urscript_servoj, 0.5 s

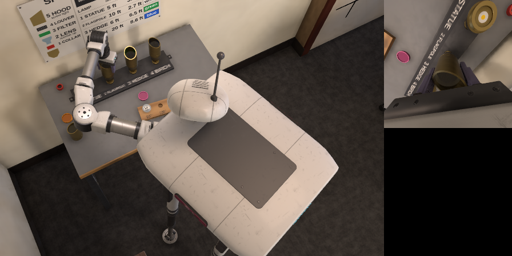R joints -41 97 90 95 83 90 6, 774 -64 132, 0 0 -100, 87 50 0, 57. Torso joints 628. Base. Camera -163 439 1719, 25 -32 -91, -72 -69 5
servoj([-0.7101, 1.6955, 1.5660, 1.6522, 1.4465, 1.5645, 0.1098])
rq_move(122)
set_torso([0.628])
set_base([0.000, 0.000, 0.0000])

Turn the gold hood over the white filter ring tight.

servoj([-0.7033, 1.6595, 1.5356, 1.6399, 1.4709, 1.6030, 1.2141])
rq_move(146)
set_base([0.000, 0.000, -0.0002])
